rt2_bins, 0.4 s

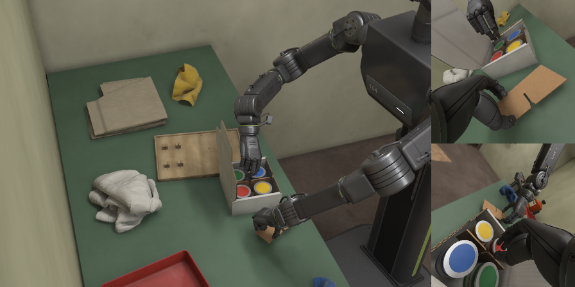R 478 -155 99, 20 0 -98, 22 97 4, 10, tips 12 28 105, 20 51 105, 5 50 106, -8 34 55, -18 33 50. L 522 32 35, 0 0 -100, -28 96 0, 40, tips 13 -14 104, 20 -65 105, 6 -67 105, -9 -35 48, -18 -35 44. Base. Camera 1160 945 1371, -34 -66 -67, -89 46 0

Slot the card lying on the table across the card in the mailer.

0 123 128 132 147 150 112 198 128 125 128 128 131 128 128 132 128 128 128 128 128 128 128 118 116 160 133 99 118 175 128 128 128 128 128 128 128 128 128 128 128 128 128 128 128 128 128 128
